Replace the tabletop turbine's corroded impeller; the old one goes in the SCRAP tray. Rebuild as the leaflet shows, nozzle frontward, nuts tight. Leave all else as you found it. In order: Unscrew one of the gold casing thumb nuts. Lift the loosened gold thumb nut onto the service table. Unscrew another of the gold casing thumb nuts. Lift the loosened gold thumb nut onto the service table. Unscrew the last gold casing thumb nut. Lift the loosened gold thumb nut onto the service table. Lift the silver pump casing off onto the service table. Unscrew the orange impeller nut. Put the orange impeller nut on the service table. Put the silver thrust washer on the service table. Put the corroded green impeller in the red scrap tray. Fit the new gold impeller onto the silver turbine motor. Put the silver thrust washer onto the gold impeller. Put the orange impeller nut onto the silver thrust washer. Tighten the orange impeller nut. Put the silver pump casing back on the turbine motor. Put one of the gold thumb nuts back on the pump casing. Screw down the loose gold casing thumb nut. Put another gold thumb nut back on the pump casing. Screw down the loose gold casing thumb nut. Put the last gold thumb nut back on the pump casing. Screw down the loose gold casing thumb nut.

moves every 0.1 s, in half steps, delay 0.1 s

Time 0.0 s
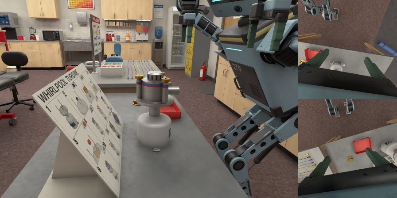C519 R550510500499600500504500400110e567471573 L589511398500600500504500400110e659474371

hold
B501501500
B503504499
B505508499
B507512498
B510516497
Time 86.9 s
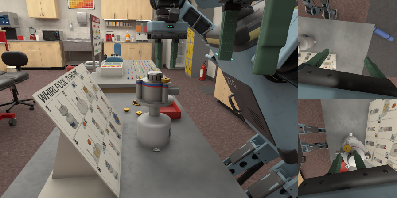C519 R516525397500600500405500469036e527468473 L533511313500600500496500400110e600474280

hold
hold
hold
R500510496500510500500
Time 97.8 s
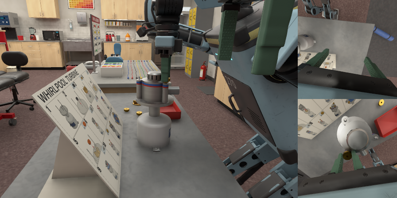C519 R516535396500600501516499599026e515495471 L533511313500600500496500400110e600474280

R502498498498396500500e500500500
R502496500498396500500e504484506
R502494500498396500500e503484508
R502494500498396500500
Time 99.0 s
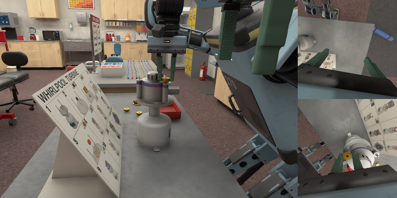C519 R516535395500600500401500517027e515497470 L533511313500600500496500400110e600474280

R502470502500546500500
R502492500500590498500
R500498500502608498500e506478504
R498500500502612500500
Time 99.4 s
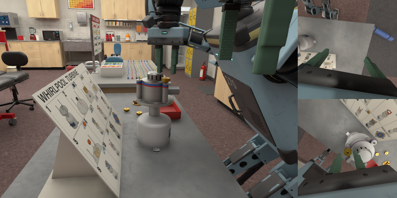C519 R516529395500600500419500559034e516493470 L533511313500600500496500400110e600474280

R500500500502612500500e508474507
R500502500500612500500
R500500500500612500500e507478509
R500502502500612498500
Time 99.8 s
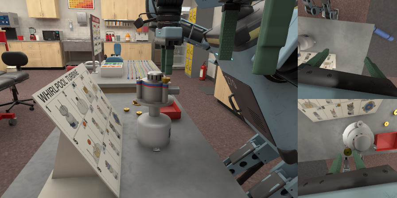C519 R516530395500600500491500600034e517488471 L533511313500600500496500400110e600474280

R500500500500612498500e510472501
R500500500502610500500
R500498500502612500500e514468501
R500500500500612500500
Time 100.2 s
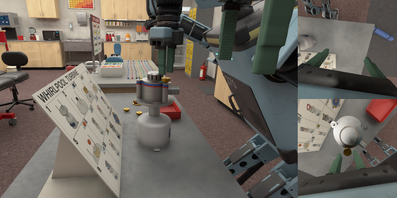C519 R516530395500600500568500573034e519482472 L533511313500600500496500400110e600474280

R500500500500612500500e514470501
R500500500500612498500
R500500500500612498500e518466499
R500500500500612500500
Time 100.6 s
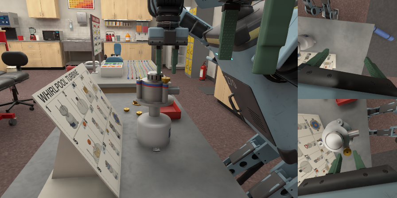C519 R516530395500600500600500497034e522476472 L533511313500600500496500400110e600474280

R500498500502612500500e522466495
R500500500500612500500
R500500500500612500500e524464494
R500500500500610498500
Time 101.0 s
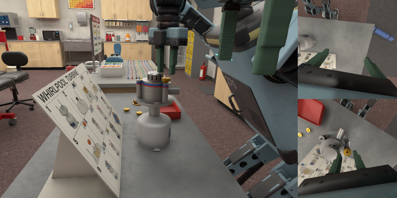C519 R516530396500600500563500423034e527469471 L533511313500600500496500400110e600474280

R500500500500612498500e529464490
R500500500500612500500
R500498500500606500500e514484495
R500500500500600500500e500500500
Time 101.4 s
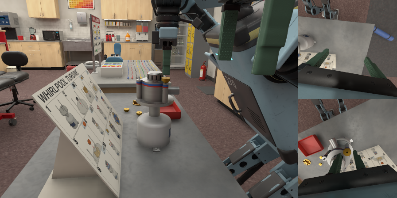C519 R516529395500600500484500401034e533461469 L533511313500600500496500400110e600474280

R498500500500596500500e500500498
R500500500500598500500e500500498
R500504500500598500500e502498498
R500510500500596498500e500500498
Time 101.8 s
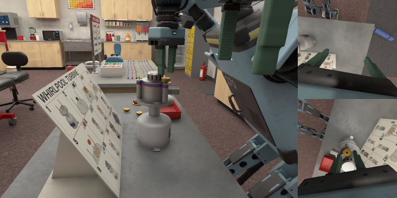C519 R516530395500600500422500438034e533460469 L533511313500600500496500400110e600474280

R500516500500588498500e502498494
R500524500500552500500e494508498
R502526500e484518503
R500516500500502500500e486516503
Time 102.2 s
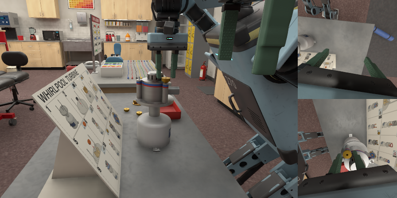C519 R516534395500600500401500484034e533461468 L533511313500600500496500400110e600474280

hold
hold
R502498500500492500482
R502500500500456500500e479526509
